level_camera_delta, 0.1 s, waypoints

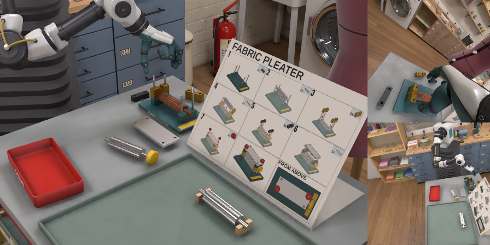R -69 652 1375, 5 100 -8, 91 -2 41, 70, tips 15 4 125, 24 89 126, 6 89 125, -10 40 66, -21 39 59. Base. Camera 786, 0 52 85, 100 0 0

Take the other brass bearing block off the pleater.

R496507498501495500499t500500500i500500500m500499500r500500500l500500500 B500500500
